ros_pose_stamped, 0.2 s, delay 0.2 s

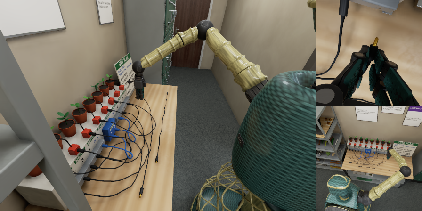R 773 -428 92, -1 0 -100, 0 -100 0, 12. Base. Camera 488 494 652, 13 -82 -55, -98 -17 3
pose: {position: {x: 0.7727, y: -0.4278, z: 0.0915}, orientation: {x: 1.000, y: 0.002, z: -0.005, w: 0.001}}
gripper: {position: 0.0124}
base: {forward: 0.0000, left: 0.0000, turn_left: 0.000}

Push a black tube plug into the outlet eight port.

pose: {position: {x: 0.7988, y: -0.4266, z: 0.0748}, orientation: {x: 1.000, y: 0.025, z: -0.001, w: -0.001}}
gripper: {position: 0.0004}
